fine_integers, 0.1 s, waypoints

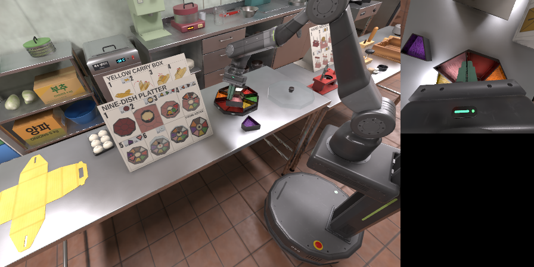R 628 64 84, -1 39 -92, 100 3 0, 2. Base. Camera 208 771 670, 47 -50 -72, -78 -63 -7
62837,6422,8448,-19688,-20313,-4050,193,0,0,0

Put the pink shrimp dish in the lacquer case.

62950,6422,7851,-19779,-20263,-4038,0,-26,-61,0
